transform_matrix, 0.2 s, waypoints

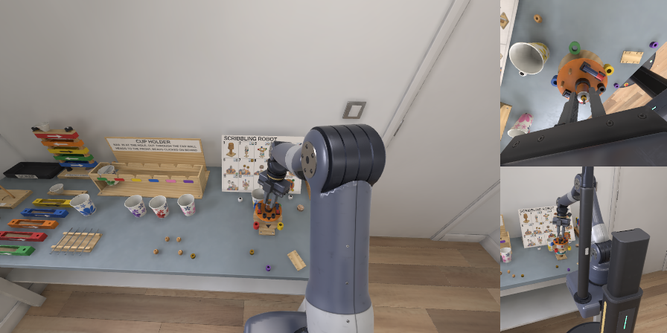R 503 104 942, -15 12 -98, -64 -77 0, 22. Base. Camera 26 158 1528, 76 3 -65, 5 -100 0
matrix: 0.756 -0.637 -0.152 0.503 -0.626 -0.771 0.120 0.104 -0.194 0.004 -0.981 0.942; gripper: 0.022
base: 0.000 0.000 0.000

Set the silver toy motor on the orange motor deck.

matrix: 0.754 -0.637 -0.160 0.504 -0.626 -0.771 0.119 0.104 -0.199 0.010 -0.980 0.938; gripper: 0.000
